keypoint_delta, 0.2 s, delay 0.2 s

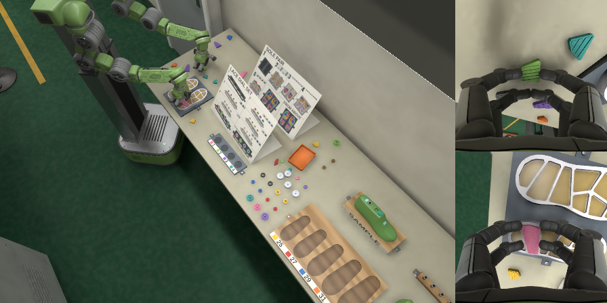R -385 1553 1179, -15 98 13, 66 0 75, 24, tips 18 -20 131, 18 20 131, -18 20 131, -18 -20 131. L -289 1585 1446, -18 98 8, -40 0 -92, 23, tips 18 18 131, 18 -20 131, -18 -6 130, -18 6 131. Base. Camera 1593, -7 88 48, 100 8 0

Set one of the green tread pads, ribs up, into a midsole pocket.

R496501503509500510494499493t500505500i500492500m500492500r500508500 L500501500506500514494500487t500497499i500504498m500502499r500497498 B500500500
